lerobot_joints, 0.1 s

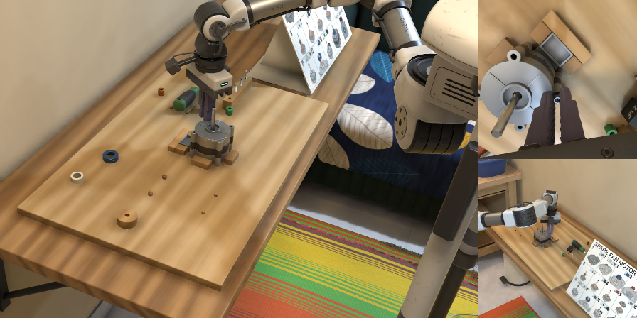R joints 48 111 -99 109 -73 76 163, 711 47 99, 0 -1 -100, 96 -27 0, 8. Torso joints 619. Base. Camera -33 1008 898, 44 -66 -60, -79 -61 9
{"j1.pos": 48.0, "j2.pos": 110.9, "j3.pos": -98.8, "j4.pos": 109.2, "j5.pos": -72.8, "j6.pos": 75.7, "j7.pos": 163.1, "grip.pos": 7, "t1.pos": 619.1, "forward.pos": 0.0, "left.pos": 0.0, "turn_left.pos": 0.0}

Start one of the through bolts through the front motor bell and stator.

{"j1.pos": 48.1, "j2.pos": 110.9, "j3.pos": -98.7, "j4.pos": 109.3, "j5.pos": -72.8, "j6.pos": 75.7, "j7.pos": 162.9, "grip.pos": 21, "t1.pos": 619.1, "forward.pos": 0.1, "left.pos": 0.1, "turn_left.pos": 0.0}
